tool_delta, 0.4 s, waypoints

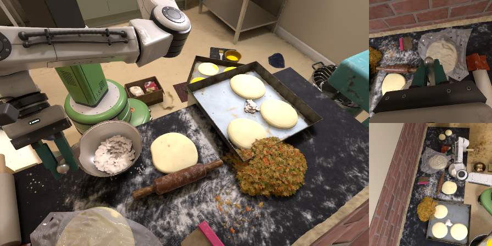R -226 404 175, 39 71 -58, -83 1 -56, 21. Camera 653, 3 80 59, 100 -4 0

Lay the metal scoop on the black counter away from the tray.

R433589490495485505479
